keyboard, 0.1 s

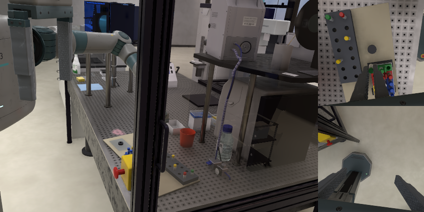R -197 151 505, 0 100 0, -14 0 -99, 128. L 16 616 1144, 1 100 1, -83 2 -56, 12. Base. Camera 1597, 2 34 94, 100 -7 0

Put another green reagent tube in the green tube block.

L> a12 f3 s2 x12
